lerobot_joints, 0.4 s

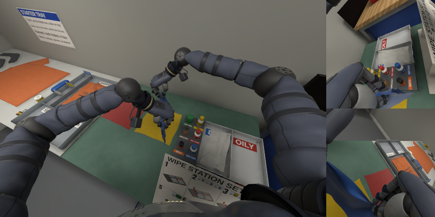R joints 87 31 -90 80 114 -61 -48, 567 -52 260, 0 0 -100, 1 100 0, 0, tips 15 32 125, 22 47 125, 4 46 125, -13 47 122, -28 49 109. L joints 67 25 -69 116 79 -71 -6, 386 -50 261, 0 0 -100, 1 100 0, 0, tips 16 -38 124, 22 -52 126, 4 -51 125, -13 -47 122, -27 -49 110. Torso joints 800. Base. Head -8 50. Camera 126 -11 687, 64 -9 -77, -14 -99 0
{"right_j1.pos": 87.1, "right_j2.pos": 30.9, "right_j3.pos": -89.9, "right_j4.pos": 79.9, "right_j5.pos": 114.4, "right_j6.pos": -61.2, "right_j7.pos": -47.8, "right_grip.pos": 0, "right_thumb_x.pos": 15.3, "right_thumb_y.pos": 32.0, "right_thumb_z.pos": 124.6, "right_index_x.pos": 21.7, "right_index_y.pos": 46.8, "right_index_z.pos": 124.5, "right_middle_x.pos": 3.7, "right_middle_y.pos": 45.6, "right_middle_z.pos": 124.6, "right_ring_x.pos": -12.5, "right_ring_y.pos": 47.0, "right_ring_z.pos": 122.1, "right_little_x.pos": -27.7, "right_little_y.pos": 48.8, "right_little_z.pos": 109.1, "left_j1.pos": 66.8, "left_j2.pos": 25.1, "left_j3.pos": -69.4, "left_j4.pos": 115.8, "left_j5.pos": 78.8, "left_j6.pos": -71.1, "left_j7.pos": -6.0, "left_grip.pos": 0, "left_thumb_x.pos": 15.8, "left_thumb_y.pos": -37.9, "left_thumb_z.pos": 123.7, "left_index_x.pos": 22.2, "left_index_y.pos": -52.0, "left_index_z.pos": 126.1, "left_middle_x.pos": 4.5, "left_middle_y.pos": -50.7, "left_middle_z.pos": 124.9, "left_ring_x.pos": -12.5, "left_ring_y.pos": -47.4, "left_ring_z.pos": 121.7, "left_little_x.pos": -27.2, "left_little_y.pos": -49.2, "left_little_z.pos": 109.6, "t1.pos": 800.3, "forward.pos": 0.0, "left.pos": 0.0, "turn_left.pos": 0.0, "pan.pos": -7.9, "tilt.pos": 50.0}

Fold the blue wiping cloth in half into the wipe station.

{"right_j1.pos": 87.5, "right_j2.pos": 30.7, "right_j3.pos": -90.1, "right_j4.pos": 79.2, "right_j5.pos": 114.9, "right_j6.pos": -61.4, "right_j7.pos": -48.5, "right_grip.pos": 0, "right_thumb_x.pos": 15.8, "right_thumb_y.pos": 46.4, "right_thumb_z.pos": 120.4, "right_index_x.pos": 20.3, "right_index_y.pos": 39.8, "right_index_z.pos": 121.6, "right_middle_x.pos": 4.4, "right_middle_y.pos": 43.5, "right_middle_z.pos": 123.1, "right_ring_x.pos": -12.5, "right_ring_y.pos": 47.6, "right_ring_z.pos": 122.1, "right_little_x.pos": -27.7, "right_little_y.pos": 49.5, "right_little_z.pos": 109.1, "left_j1.pos": 67.0, "left_j2.pos": 24.4, "left_j3.pos": -69.4, "left_j4.pos": 115.3, "left_j5.pos": 78.6, "left_j6.pos": -71.2, "left_j7.pos": -5.4, "left_grip.pos": 0, "left_thumb_x.pos": 16.6, "left_thumb_y.pos": -48.8, "left_thumb_z.pos": 119.8, "left_index_x.pos": 20.7, "left_index_y.pos": -43.2, "left_index_z.pos": 122.8, "left_middle_x.pos": 3.9, "left_middle_y.pos": -47.9, "left_middle_z.pos": 123.6, "left_ring_x.pos": -12.3, "left_ring_y.pos": -47.3, "left_ring_z.pos": 121.2, "left_little_x.pos": -28.0, "left_little_y.pos": -49.8, "left_little_z.pos": 109.6, "t1.pos": 799.9, "forward.pos": -0.1, "left.pos": 0.0, "turn_left.pos": 0.0, "pan.pos": -7.7, "tilt.pos": 50.0}
